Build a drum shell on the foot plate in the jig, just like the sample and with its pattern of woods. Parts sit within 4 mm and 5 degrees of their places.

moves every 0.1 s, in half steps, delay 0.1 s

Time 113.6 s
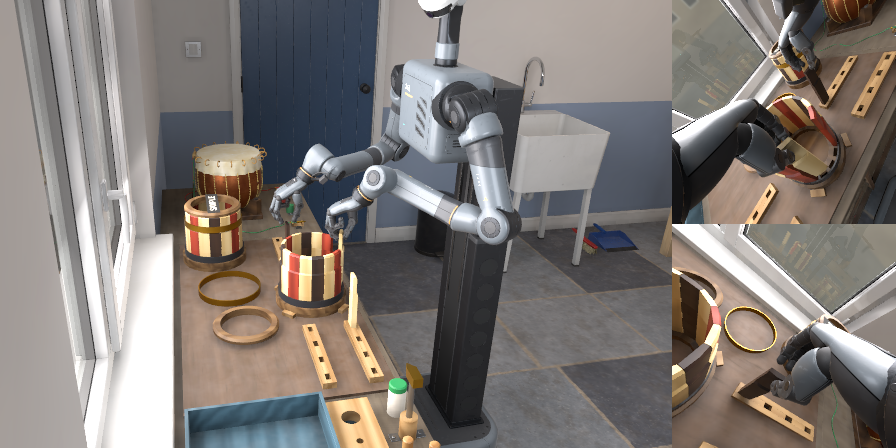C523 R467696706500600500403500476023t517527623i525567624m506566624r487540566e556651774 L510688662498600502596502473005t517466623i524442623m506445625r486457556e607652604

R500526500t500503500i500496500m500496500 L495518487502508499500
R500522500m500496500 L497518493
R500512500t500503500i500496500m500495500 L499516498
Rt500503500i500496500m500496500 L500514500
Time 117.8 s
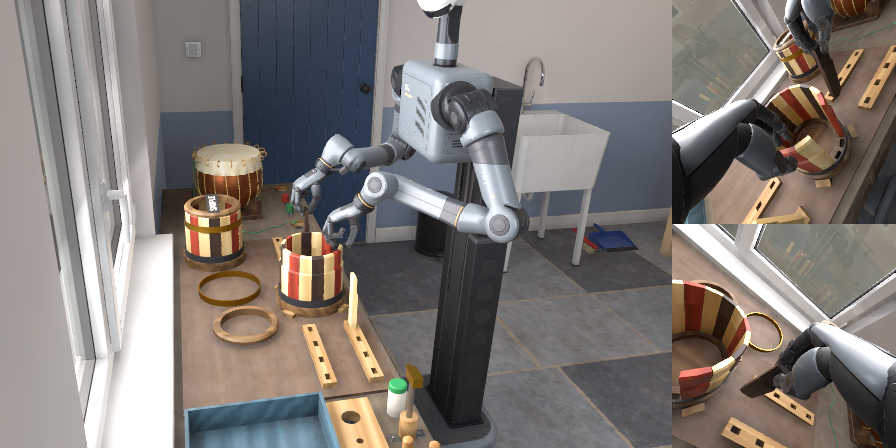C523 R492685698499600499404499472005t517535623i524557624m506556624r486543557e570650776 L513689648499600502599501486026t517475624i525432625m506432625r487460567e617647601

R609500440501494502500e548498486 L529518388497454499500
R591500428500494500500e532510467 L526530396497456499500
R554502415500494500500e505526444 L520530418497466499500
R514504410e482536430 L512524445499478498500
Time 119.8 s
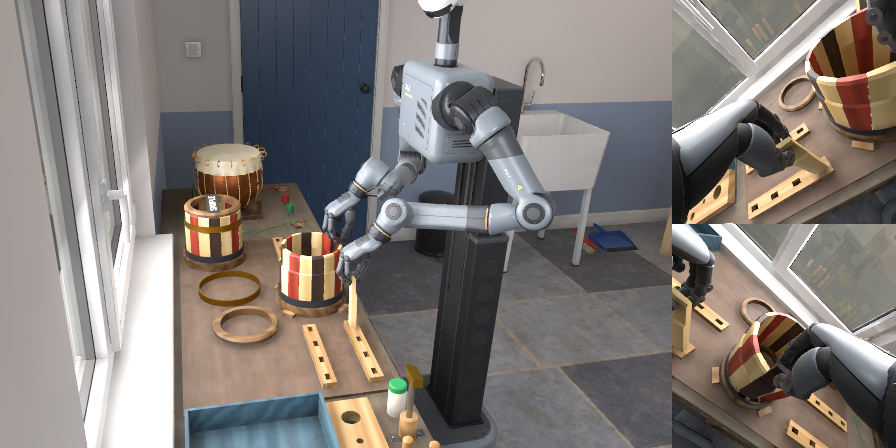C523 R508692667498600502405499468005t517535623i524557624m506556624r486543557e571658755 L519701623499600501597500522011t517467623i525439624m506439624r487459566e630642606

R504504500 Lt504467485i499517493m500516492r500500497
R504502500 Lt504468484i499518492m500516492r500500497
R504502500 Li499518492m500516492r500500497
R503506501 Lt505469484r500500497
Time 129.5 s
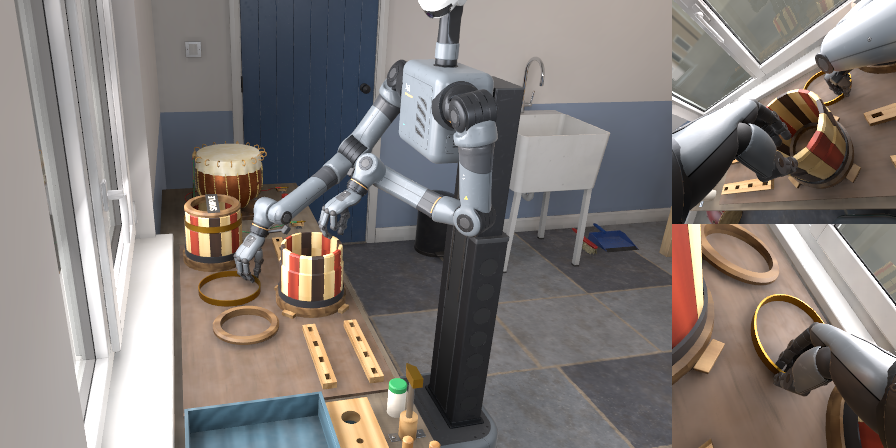C523 R440737689508599509431512429002t517537624i524556625m506556625r487540567e521649745 L502687668501600502586498551033t517478623i526428624m506429624r487459566e597660631

R499466498i500495500 L450488406510508483500e451498434
R498452496t501511497i500496498m500494498r500500499 L447494399512508482500e461496453
R497442497t503525490i499490495m500488494r500500497 L450496400509508481500
R496430495500502500500t505535482i499485492m500483491 L450490401509508481500
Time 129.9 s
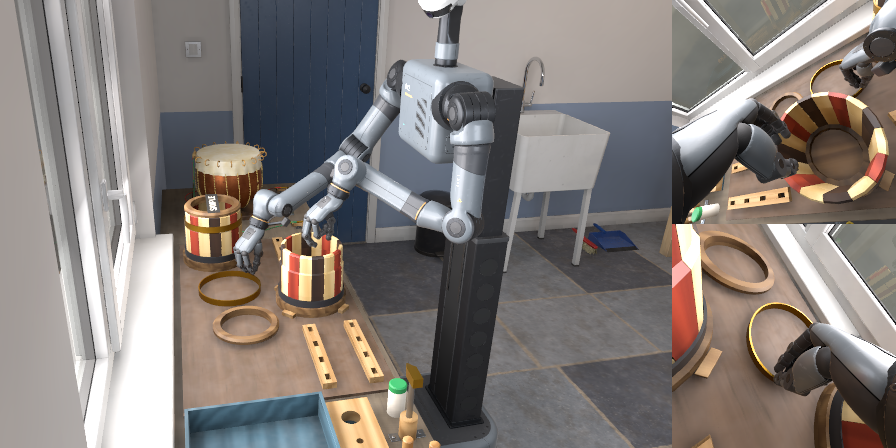C523 R440728688508599509431512429000t517543622i524553624m506550623r487540566e522649749 L493686649514599508587484546034t517478623i526428625m506428624r487460566e587659620

R496422491500506500500t505532482i499484492m500486491r500500497 L450484401509508481500
R500418485500514500500m500487492r500500497 L449472404510508483500
R505418481500524500500r500500497 L454460409508506484500
R512418476499532503500i499483492r500500497 L463458427505506487500
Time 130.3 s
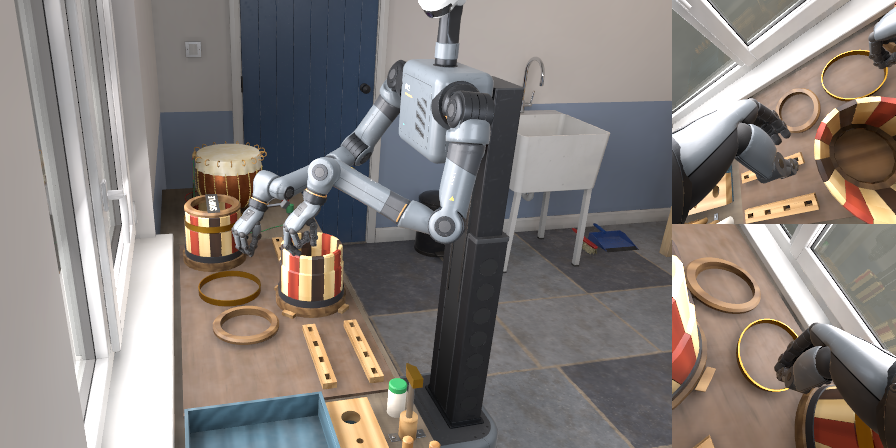C523 R440711685508599507424511436000t517546621i524553624m506548622r487540562e524650753 L482681629529595514586468539034t517478623i526428625m506428624r487460566e574656614

R515416474497536503500t504524488i499486494m500490495r500500497 L471464447504504490500
R518420475497534508500t503516492i499491496m500494497 L485478469502502495500
R521426478495534513500t501509496i500495498m500498499r500501497 L495490487
R532438478492532518500t500501499i500498500m500501501
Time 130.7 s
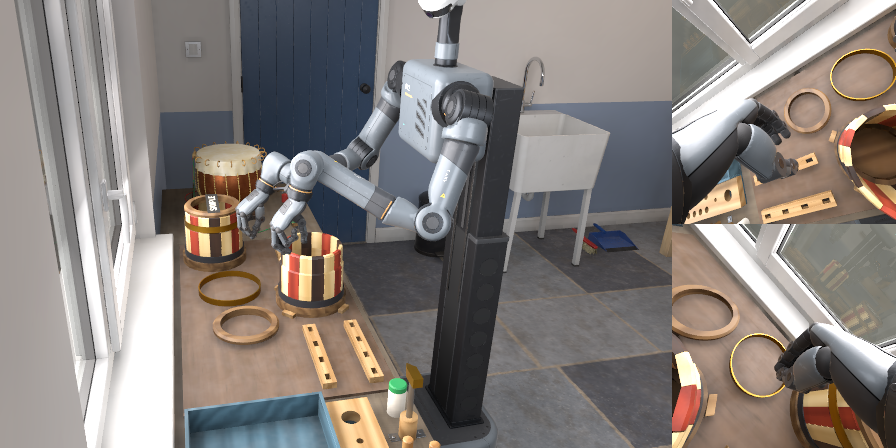C523 R444691679502600501408502461000t517545622i524554624m506549623r487541558e530653750 L478675621534593515586463536034t517478623i526428625m506428624r487460566e567654611

R545448479492528523500t499496500i500501501m500503502r500501497
R565462479492522527500r500501500e570522508 L500500500
R582474483491516532500r500501502
R599488489490508534500i500499499r500500503
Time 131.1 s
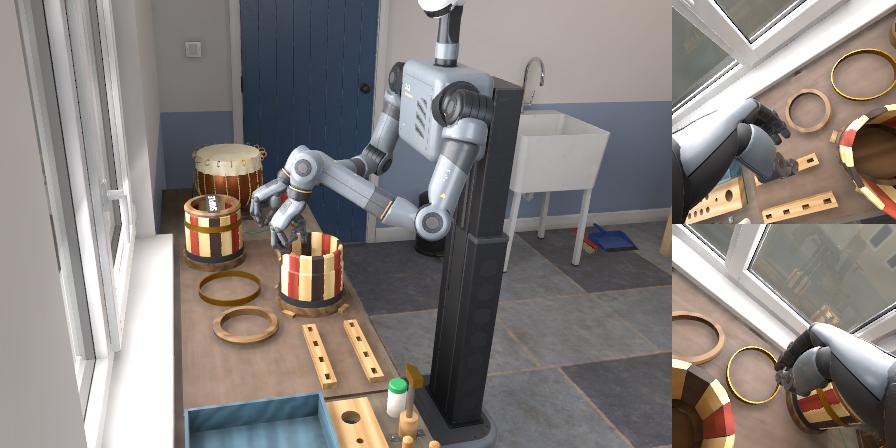C523 R459683675480598495405480477000t516541622i524555625m506552624r487542558e545658751 L478676621534593515586463536034t517478623i526428625m506428624r487460566e567654611

R614498494491502536500t501513495i499493497m500494497r500499503
R620504496493496535500t503526487i499486493m500488492e610492552
R619506494492492534500t504529485i499485493m500486492r500501498e597482557
R616508493490490532500t503519490i499489495m500491494r500501497e582472561
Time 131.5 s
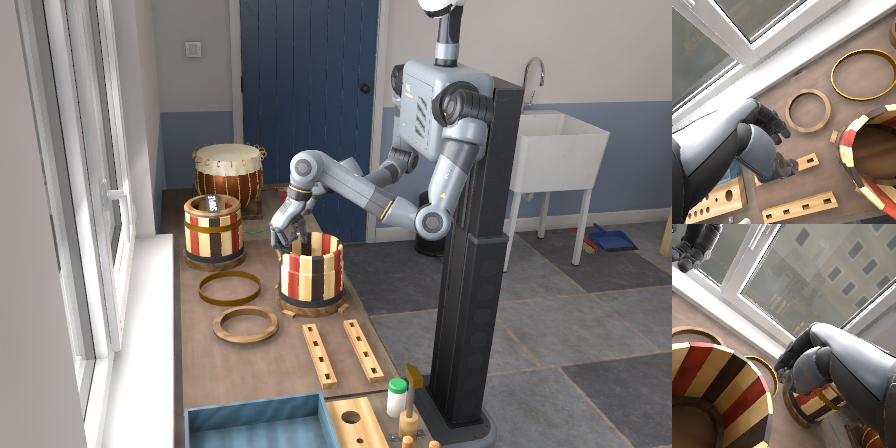C523 R480683675458590490412457478000t516546620i524553624m506550623r487542559e568657762 L478675621534593515586463536034t517478623i526428625m506428624r487460566e567654611

R616510493490486532500t502510495i499494497m500495497e563466563
R612518494493482529500t501502498i500498499m500499499r500501498e537466563 L500500500
R604524496493480525500t500495501i500501501m500502502r500501498e511470558
R583526496494484516500t500495501i500502501m500502502r500501499
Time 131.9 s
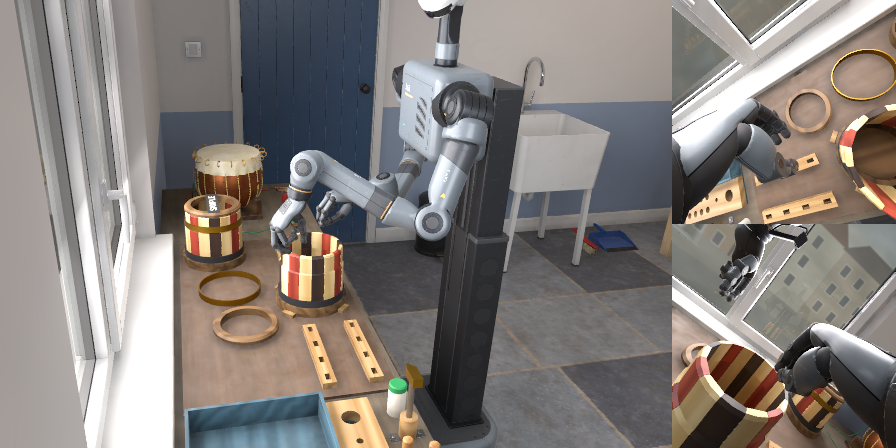C523 R503685673441578479427437473000t516544620i524554624m506551624r486543556e577650774 L478675621533593515586463536034t517478623i526428625m506428624r487460566e567654611

R559524497497486508500r500499502
R536518498r500498504
R517510499500496500500t501512496i499493497m500494496r500498504
R506506500500498500500t500492502i500499500m500501500r500498509
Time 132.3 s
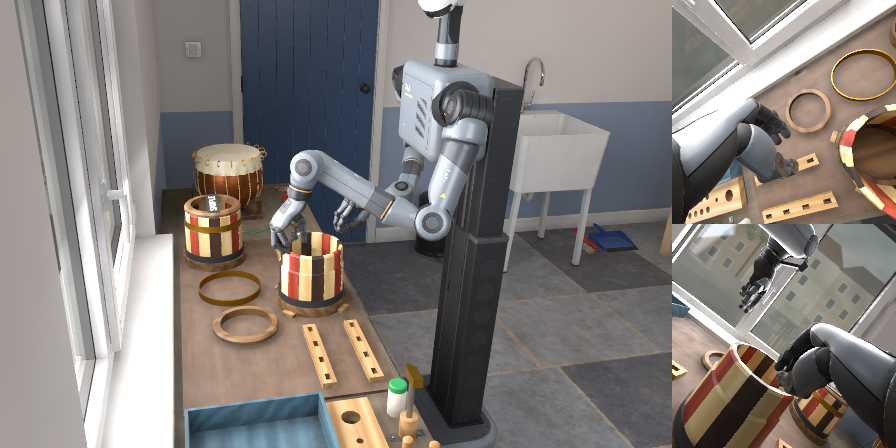C523 R511688673440575474431434470000t516543620i524554624m506552625r487541559e577648778 L478675621533593515586463536034t517478623i526428625m506428624r487460566e567654611

Rt500494503i500499501m500501501
Rt500495502i500499501m500501501
Ri500498500
R498498501t500498501i501505500m500506500
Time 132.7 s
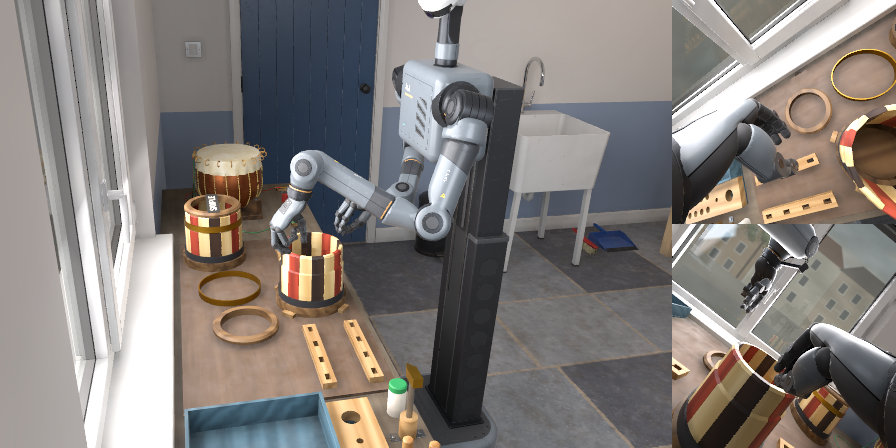C523 R511688673440575473431434470000t516537623i524553625m506553625r487540567e576648778 L478675621533593515586463536034t517478623i526428625m506428624r487460566e567654611

R486488504502498495500t500492501i501511500m500512500
R466478507506494489500t500490501i501515501m500513500
R436470513509490481500i501509500
R411466520513488475500t501496500m500503499e471502508
